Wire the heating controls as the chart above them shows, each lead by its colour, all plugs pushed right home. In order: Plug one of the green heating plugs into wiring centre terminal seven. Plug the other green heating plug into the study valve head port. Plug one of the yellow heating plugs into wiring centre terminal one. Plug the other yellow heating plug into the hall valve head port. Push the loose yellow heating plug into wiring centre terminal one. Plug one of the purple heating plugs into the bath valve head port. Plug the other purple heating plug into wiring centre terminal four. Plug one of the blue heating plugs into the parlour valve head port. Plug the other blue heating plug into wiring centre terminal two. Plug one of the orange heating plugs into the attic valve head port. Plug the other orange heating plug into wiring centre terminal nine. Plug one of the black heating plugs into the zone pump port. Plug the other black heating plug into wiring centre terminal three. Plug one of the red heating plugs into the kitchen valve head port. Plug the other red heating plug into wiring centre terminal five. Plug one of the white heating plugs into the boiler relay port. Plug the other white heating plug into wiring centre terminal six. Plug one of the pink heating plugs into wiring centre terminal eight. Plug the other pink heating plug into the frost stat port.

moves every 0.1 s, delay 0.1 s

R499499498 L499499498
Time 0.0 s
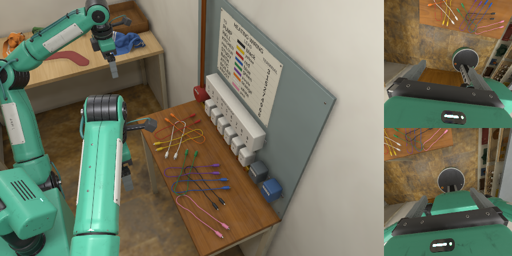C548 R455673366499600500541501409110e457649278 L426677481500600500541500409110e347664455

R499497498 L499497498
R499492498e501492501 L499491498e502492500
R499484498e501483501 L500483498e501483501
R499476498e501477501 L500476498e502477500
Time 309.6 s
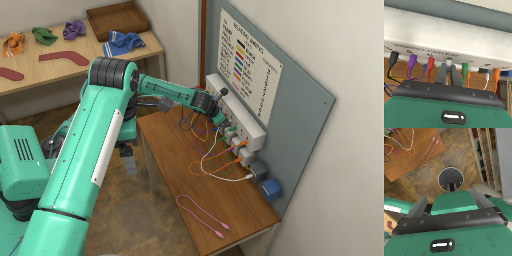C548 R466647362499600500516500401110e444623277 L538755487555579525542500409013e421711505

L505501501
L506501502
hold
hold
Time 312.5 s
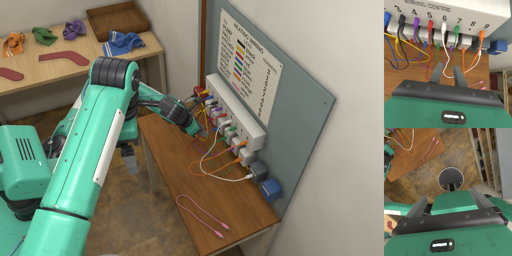C548 R466647362499600500516500401110e444623277 L509749462558578523537500407030e407709509

L491510447500512500500
L498512445500513500500
L501513446500514500500
L503513447500514501500
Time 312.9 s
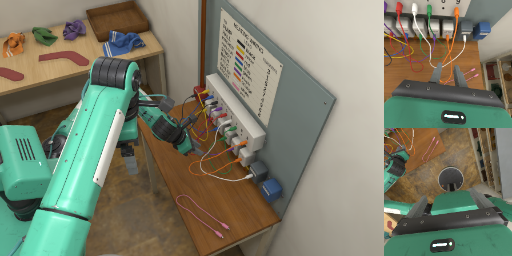C548 R466647362499600500516500401110e444623277 L507753443561578514523500403030e414709507

L503514446500515500500e535501487
L504516448500515500500
L505520450500515500500
L507527455499515500500
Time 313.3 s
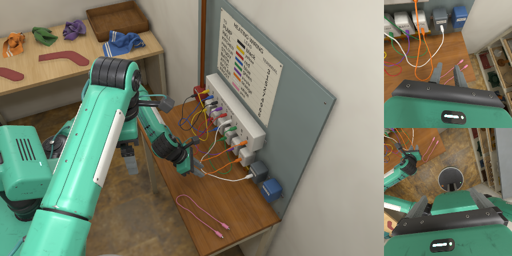C548 R466647362499600500516500401110e444623277 L509760421562578501502500400030e429710502

L510534461499515500500
L512540468500514500500e523516487
L513544475500514500500
L515547481500513500500
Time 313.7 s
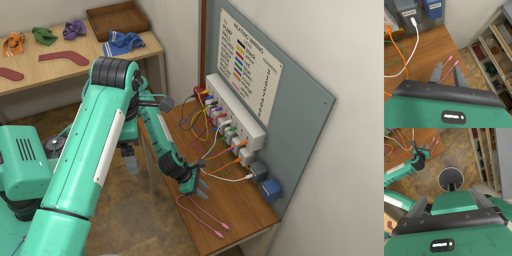C548 R466647362499600500516500401110e444623277 L514775406561579489481500402030e441716496

L516549486500512500500
L516548490500511500500e511521490
L516548493500511500500e510519490
L517545496500509499500e510519489
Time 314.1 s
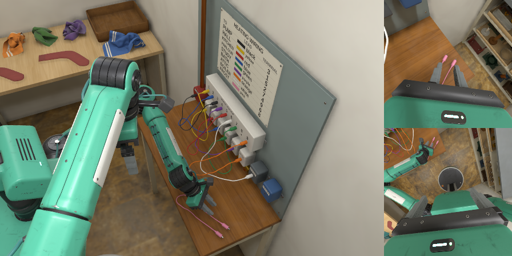C548 R466647362499600500516500401110e444623277 L522798400557579477463500407030e447727490

L518544500500507499500e509520489
L517539502500506500500e508517490
L514532504500505500500e507513491
L508518503e504507495
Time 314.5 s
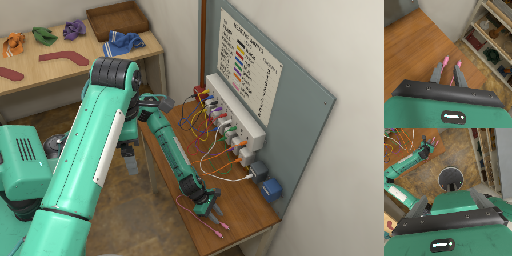C548 R466647362499600500516500401110e444623277 L529815401555579472454500411030e451734486

Le502502498
L500499500
hold
hold
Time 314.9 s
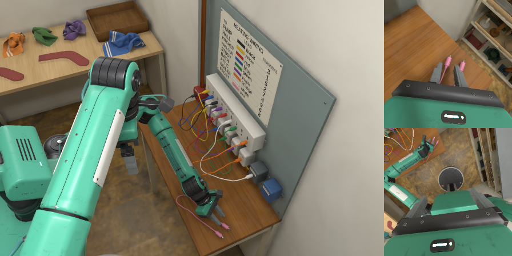C548 R466647362499600500516500401110e444623277 L530816401555579471454500411030e451735486

hold
L504504497500506500497
L508509494500512500500
L511513493500514500500
L510515495500512500500
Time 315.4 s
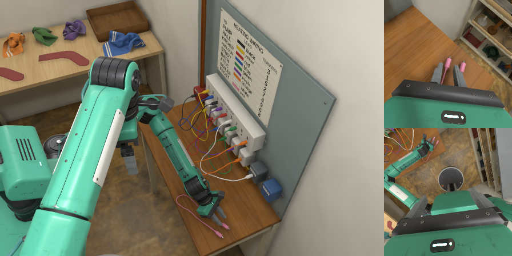C548 R466647362499600500516500401110e444623277 L532819400551579466445500417027e455732483

L507515496500508500500
L503514497e509502490
L500509498e505503494
Le503500497
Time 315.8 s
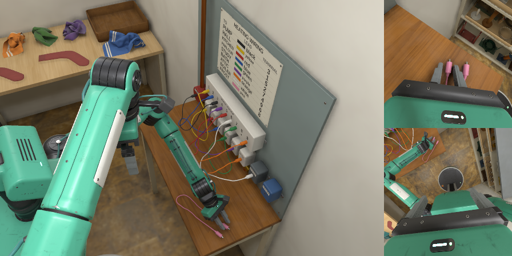C548 R466647362499600500516500401110e444623277 L535825399548579461437500422027e458732480

hold
hold
hold
L499502499500500500473
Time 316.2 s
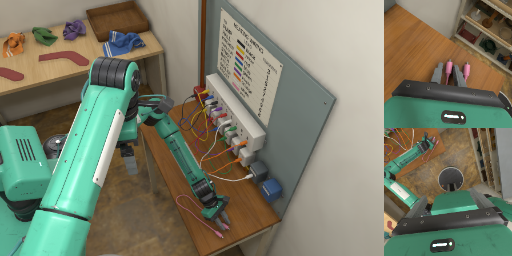C548 R466647362499600500516500401110e444623277 L535825399548578461437500422027e458732479

hold
hold
hold
hold
hold
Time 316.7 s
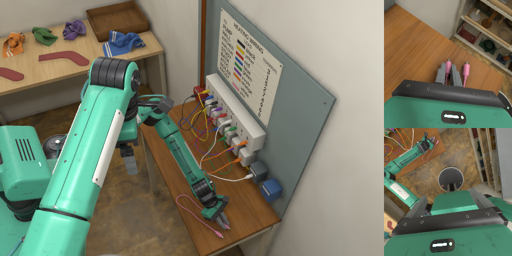C548 R466647362499600500516500401110e444623277 L535825399548578460437500423013e458732479

L498487501501495500500
L496473502500490500500
L497465502500486500500
L498466502500483500500
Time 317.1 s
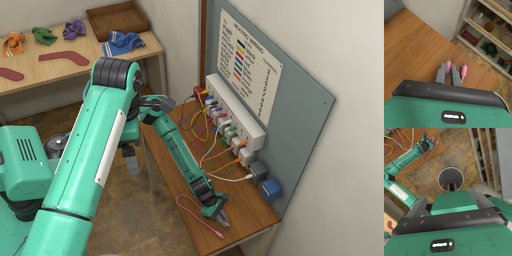C548 R466647362499600500516500401110e444623277 L535817400552578466446499416013e455732483

L501469502500482499500
L503473502500482499500
L504475501500482500500e505497496
L504475501500482500500
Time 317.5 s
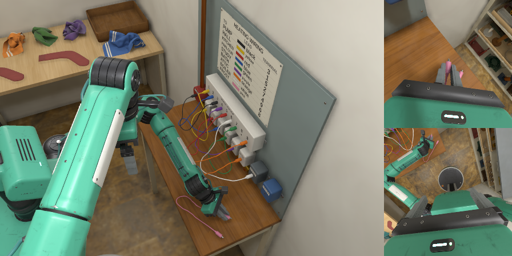C548 R466647362499600500516500401110e444623277 L536806401559578481470499405013e454732484

L504475501500482500500
L504476501500482500500
L506479501501482500500
L510482502501482500500
